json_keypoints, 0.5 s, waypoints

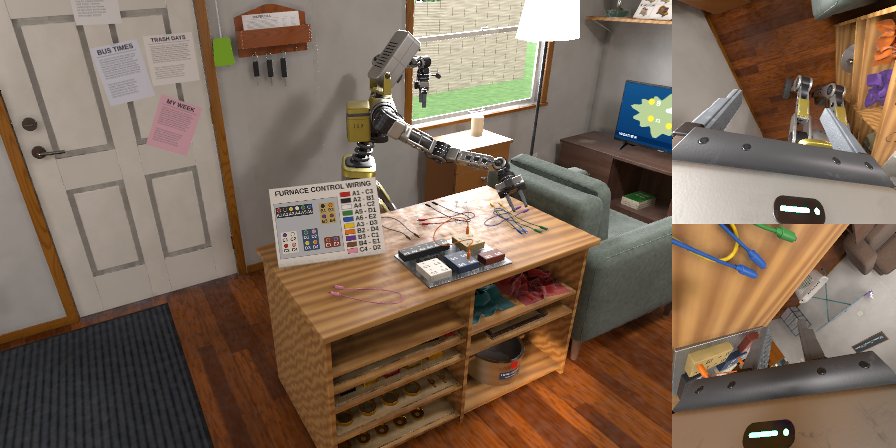R 565 -555 115, 18 -82 -54, 89 -10 45, 38. L 283 288 349, 0 0 -100, 0 -100 0, 110. Base. Camera -98 -2383 990, -4 89 -45, 100 2 -5
{"right": {"points": [543.3, -456.4, 179.7, 539.0, -552.2, 102.1, 590.2, -558.0, 127.7]}, "left": {"points": [282.8, 288.0, 468.6, 282.8, 223.1, 348.6, 282.8, 353.1, 348.6]}, "base": [0.0, 0.0, 0.000]}

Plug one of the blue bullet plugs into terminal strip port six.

{"right": {"points": [544.4, -459.2, 128.8, 528.8, -563.1, 59.1, 604.4, -545.7, 59.4]}}
